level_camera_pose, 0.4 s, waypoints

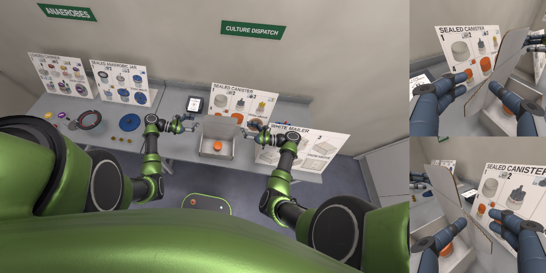R 237 741 429, -63 29 72, 76 0 65, 34, tips 0 -26 145, 12 26 146, -12 25 146. L -61 740 468, 81 31 51, 53 -1 -85, 34, tips 0 26 146, 12 -25 146, -12 -25 147. Base. Camera 1789, 0 89 45, 100 0 0
R559685357437529572576500565034t500500500i500500500m500500500 L485685367581531551553499415034t500500500i500500500m500500500 B500500500

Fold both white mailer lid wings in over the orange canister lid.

R560696358437529572575500566034 L486697368583529548550500414034
